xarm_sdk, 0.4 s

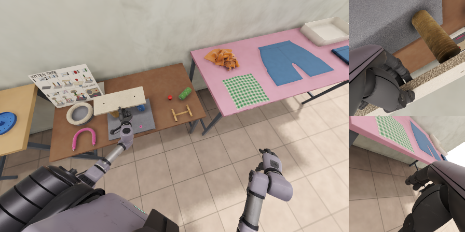R 469 -391 917, 16 -19 -97, 99 4 15, 96, tips 15 -12 123, 26 105 124, 5 106 125, -16 106 122, -40 102 103. L 361 538 901, 59 75 30, -24 -20 95, 11, tips 15 -43 123, 22 -67 125, 5 -69 123, -12 -43 55, -28 -40 51. Base. Head 28 67. Camera 212 27 1629, 35 19 -92, 47 -88 0
right.set_servo_cartesian([469.1, -390.5, 917.5, 171.1, 11.3, 90.5])
right.set_gripper_position(850)
right.move_thumb(15.0, -12.1, 123.0)
right.move_index(25.9, 105.5, 124.4)
right.move_middle(5.0, 106.4, 125.3)
right.move_ring(-16.1, 106.2, 121.7)
right.move_little(-39.7, 102.1, 103.2)
left.set_servo_cartesian([361.2, 537.6, 901.2, 72.5, 3.5, 140.7])
left.set_gripper_position(95)
left.move_thumb(15.1, -42.6, 122.9)
left.move_index(22.3, -67.5, 124.6)
left.move_middle(5.0, -69.2, 123.5)
left.move_ring(-11.8, -43.1, 55.3)
left.move_little(-27.7, -39.8, 51.0)
base.move(0.0, 0.0, 0.0)
head.move(28.1, 66.6)

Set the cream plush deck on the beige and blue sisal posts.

right.set_servo_cartesian([469.5, -390.2, 917.6, 171.1, 11.3, 90.5])
right.move_thumb(15.0, -12.0, 123.1)
right.move_index(25.9, 105.4, 124.4)
right.move_middle(5.0, 106.3, 125.3)
right.move_ring(-16.1, 106.2, 121.8)
right.move_little(-39.7, 102.0, 103.2)
left.set_servo_cartesian([362.1, 538.1, 895.6, 72.0, 3.6, 140.7])
left.set_gripper_position(5)
left.move_thumb(21.2, -71.8, 105.9)
left.move_index(20.5, -48.8, 118.7)
left.move_middle(5.0, -58.7, 120.5)
left.move_ring(-11.6, -42.7, 55.6)
left.move_little(-27.2, -39.0, 51.6)
base.move(0.1, -0.1, 0.0)
